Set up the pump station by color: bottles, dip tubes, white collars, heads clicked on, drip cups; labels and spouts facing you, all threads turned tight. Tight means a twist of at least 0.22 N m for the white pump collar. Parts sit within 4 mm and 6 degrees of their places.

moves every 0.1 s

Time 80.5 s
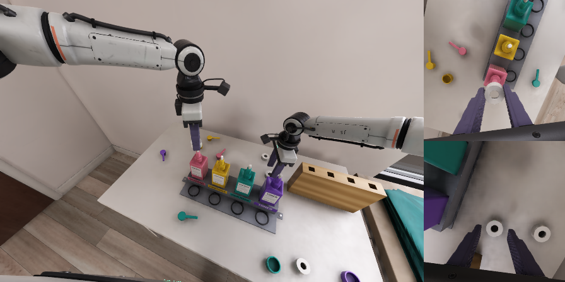C544 R567635337500600500512500599053e605536281 L487588335500600500508500400036e422506300

hold
hold
L500500501
L500503501
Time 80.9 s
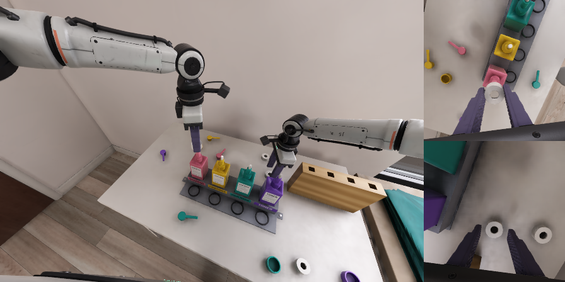C544 R567637337500600500512500599053e605537281 L487590335500600500510500400036e422506300

L501511500
L501518500
L500522500
L500522500
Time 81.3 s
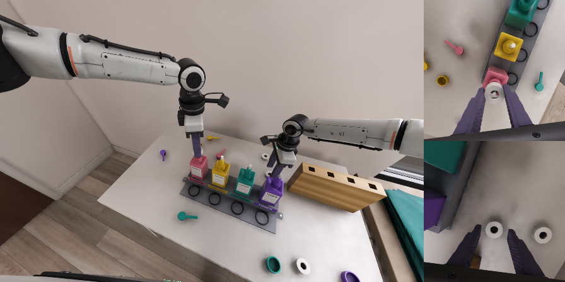C544 R567637337500600500512500599053e605537281 L488597335500600500510500400036e423509301

L500519500e504506503
L500516500
L500513500500500500506
L500509500
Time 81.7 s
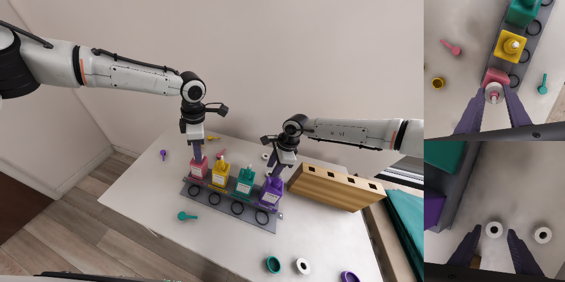C544 R567636337500600500512500599053e605537281 L488605334500600500510500400037e424512302

L500505500
hold
hold
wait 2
L499502501500524500500
